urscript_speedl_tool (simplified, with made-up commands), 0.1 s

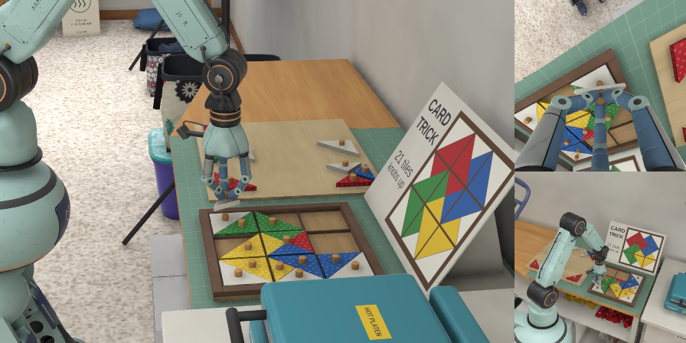R -51 757 1532, 0 100 1, 77 -1 63, 8, tips 0 -11 146, 10 6 146, -11 6 146. Base. Camera 842, 1 42 91, 100 -2 0

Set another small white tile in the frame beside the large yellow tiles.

speedl(in_tool([-0.162, -0.161, 0.020, 0.00, 0.01, -0.78]), a=5)
rq_move(255)
set_thumb([0.000, 0.000, 0.000])
set_index([0.000, 0.000, 0.000])
set_middle([0.000, 0.000, 0.000])
set_base([0.000, 0.000, 0.00])
